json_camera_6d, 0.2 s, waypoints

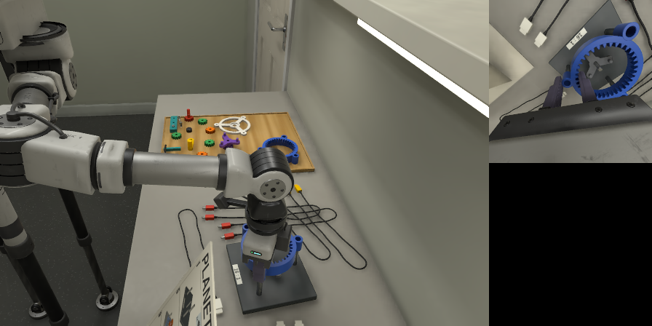R 32 197 666, -2 80 59, 29 -56 78, 30. Base. Camera 641, 2 -81 -59
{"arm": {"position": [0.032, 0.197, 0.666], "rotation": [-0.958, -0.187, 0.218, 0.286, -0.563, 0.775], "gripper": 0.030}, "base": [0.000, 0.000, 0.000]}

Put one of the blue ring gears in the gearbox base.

{"arm": {"position": [0.032, 0.205, 0.672], "rotation": [-0.958, -0.187, 0.218, 0.286, -0.564, 0.774], "gripper": 0.000}, "base": [0.000, 0.000, 0.000]}
